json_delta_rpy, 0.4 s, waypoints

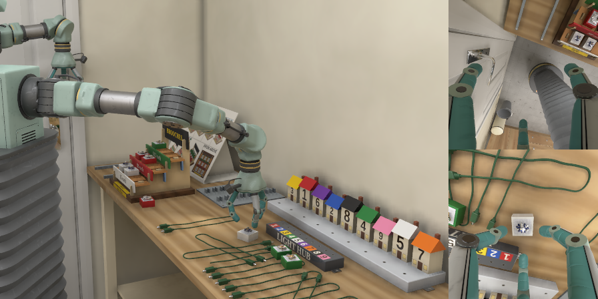R 201 -735 54, 3 -1 -100, 86 50 2, 62, tips 0 -39 146, 34 20 146, -34 20 147. L 614 69 340, 0 0 -100, 0 -100 0, 142, tips 0 82 147, 71 -41 147, -71 -41 147. Base. Camera -1396 -1044 666, 94 23 -24, 24 -97 1

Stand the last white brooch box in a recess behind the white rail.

{"right": {"position": {"x": 2.1, "y": -2.4, "z": -36.6}, "rotation": {"roll": -0.3, "pitch": 0.5, "yaw": -0.5}, "thumb": {"thumb_x": 0.0, "thumb_y": -0.5, "thumb_z": -0.1}, "index": {"index_x": 0.2, "index_y": 0.0, "index_z": 0.0}, "middle": {"middle_x": -0.3, "middle_y": -0.2, "middle_z": -0.1}}, "left": {"position": {"x": -0.2, "y": -0.1, "z": 0.2}}, "base": {"forward": 0.0, "left": 0.1, "turn_left": 0.0}}
